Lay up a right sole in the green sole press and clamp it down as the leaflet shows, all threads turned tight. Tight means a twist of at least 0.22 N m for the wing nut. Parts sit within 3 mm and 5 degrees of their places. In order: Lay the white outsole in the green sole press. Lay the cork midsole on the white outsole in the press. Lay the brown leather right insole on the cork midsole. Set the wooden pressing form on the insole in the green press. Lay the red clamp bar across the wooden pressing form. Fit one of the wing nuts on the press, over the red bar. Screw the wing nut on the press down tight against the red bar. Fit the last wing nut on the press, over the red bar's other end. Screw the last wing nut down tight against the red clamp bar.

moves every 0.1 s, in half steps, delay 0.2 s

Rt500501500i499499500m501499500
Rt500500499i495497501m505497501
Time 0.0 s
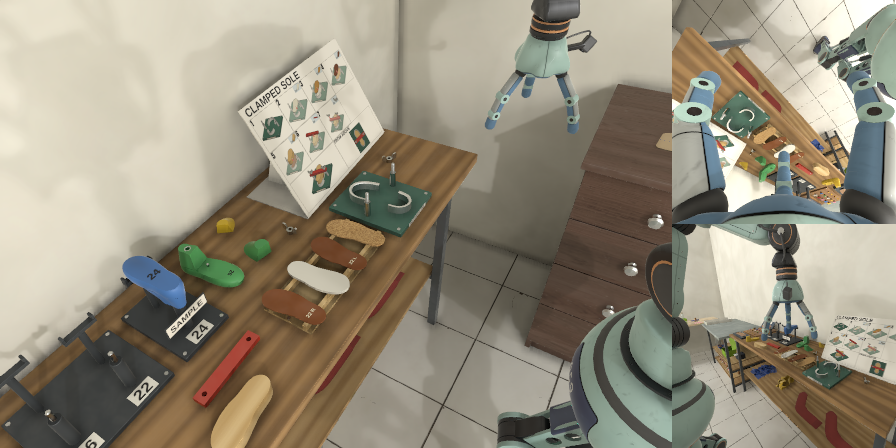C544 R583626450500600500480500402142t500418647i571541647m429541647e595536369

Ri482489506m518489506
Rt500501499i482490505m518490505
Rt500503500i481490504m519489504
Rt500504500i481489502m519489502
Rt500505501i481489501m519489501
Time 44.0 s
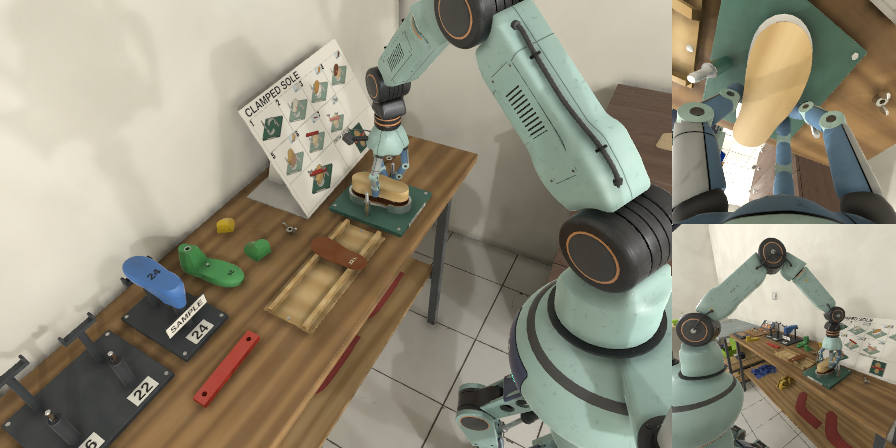C544 R519686482500600500553500585038t500443649i510508647m489506648e548566425

hold
hold
R500500500
Rt500489498i499496500
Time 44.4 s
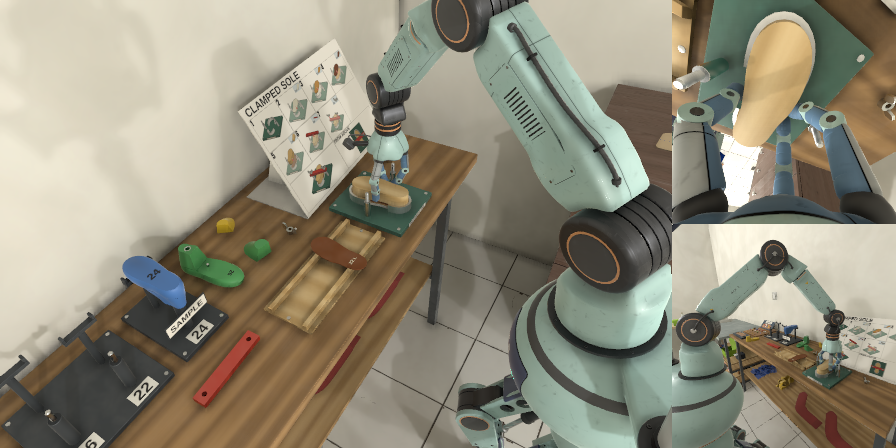C544 R519688482499600500553500585038t500443649i510508647m489506648e547567425

Ri499495500
Rt500489498i500494500
Rt500490498i499494500
Rt500494499i499495499
Ri498496498
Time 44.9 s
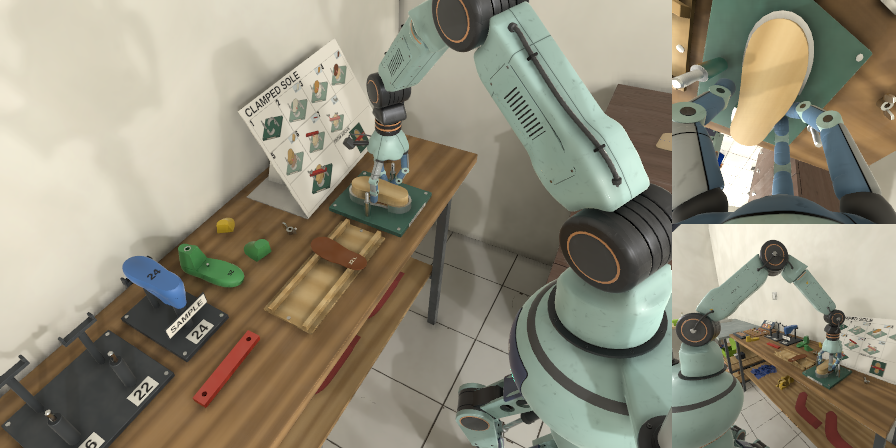C544 R519688483499600500553500585044t500432647i509504647m489503648e547567425

Rt500498500i500498499
hold
hold
hold
R501478498t500499500i500502499
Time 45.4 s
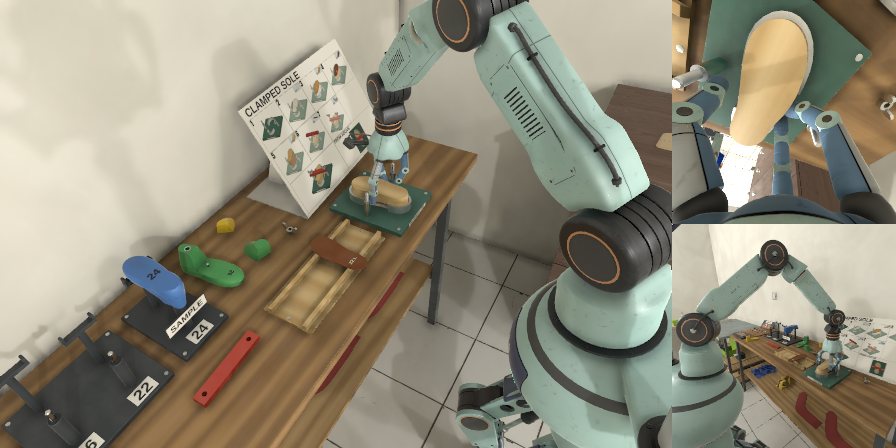C544 R519688483499600500553500585047t500426646i509504647m489502648e547567425

R500454500i499503499
R500440500m501496499
R500442500i500501500m500497499
R500454500499502498500t500505500i501499500
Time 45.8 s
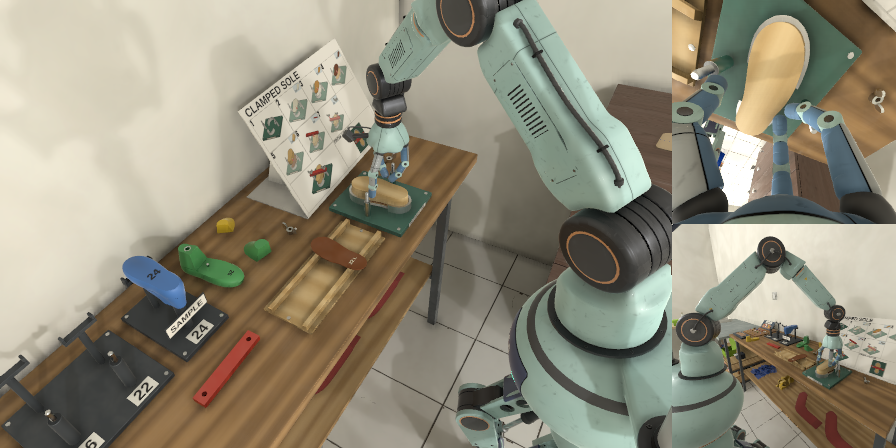C544 R519682483499600500553500585048t500425646i508506646m489500647e549564424

R500470500t500507501
R500486500t500507500
Rt500505500
hold
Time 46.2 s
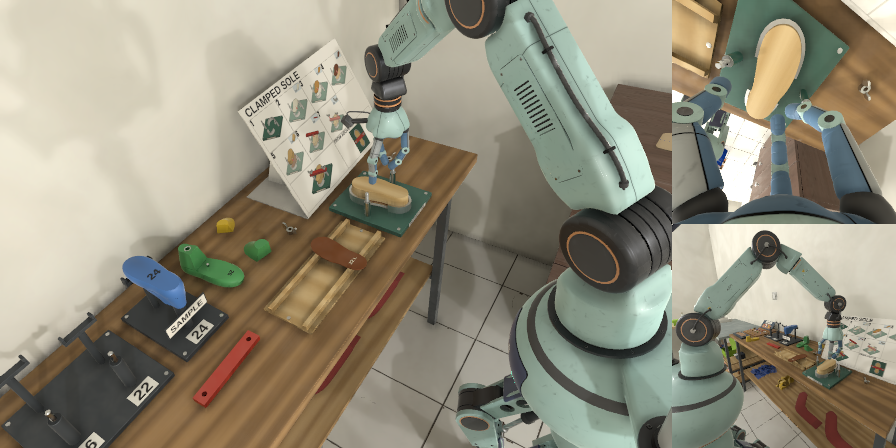C544 R519673482500600500554500584045t500430647i509505646m489497646e550560420

hold
Ri500500501
Rt500498500i509505504m491506504
Rt500492501i529516507m472520508
Rt500490501i549528503m453534504
Rt500486500i552530497m450537497
